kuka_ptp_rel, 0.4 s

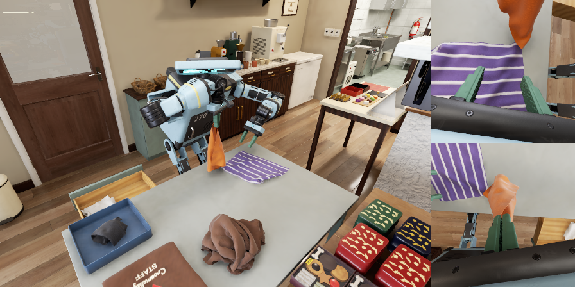R joints 135 43 -78 121 117 -103 69, 367 -167 1129, -1 1 -100, 23 -97 -1, 2. L joints 93 46 -76 124 90 -59 -21, 391 46 944, -4 -64 -77, -100 7 0, 60. Torso joints 425. Base. Camera 1114 -904 1649, -61 60 -51, 70 72 0

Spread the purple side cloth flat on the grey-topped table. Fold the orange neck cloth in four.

R: PTP_REL {A1 -1.01, A2 -0.85, A3 1.69, A4 -0.34, A5 -0.08, A6 -1.16, A7 -13.51}
R: GRIP(3.2)
